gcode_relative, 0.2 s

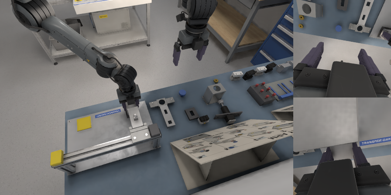R 216 -48 861, 0 0 -100, 0 -100 0, 49. L 194 215 1067, 0 0 -100, 0 -100 0, 94. Base. Camera 625 -77 1500, -56 15 -82, 28 96 -2

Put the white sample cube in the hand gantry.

T1 G91 G1 X1.3 Y-0.6 Z-3.8 A0.0 B0.0 C0.0 S39.5
